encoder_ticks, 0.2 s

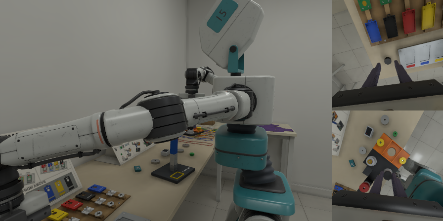R joints 118 33 -93 130 -64 83 168, 284 -85 232, 1 4 -100, -96 -29 -2, 30. L joints 89 72 -105 46 -85 88 -33, 363 688 59, -21 3 -98, -12 -99 0, 50. Torso joints 354. Base. Camera 13 863 429, 39 -91 -12, -92 -39 0
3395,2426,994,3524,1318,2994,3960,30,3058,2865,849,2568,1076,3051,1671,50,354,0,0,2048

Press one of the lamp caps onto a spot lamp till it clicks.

3389,2425,988,3525,1309,2989,3961,0,3057,2863,849,2564,1077,3051,1669,50,354,0,0,2048
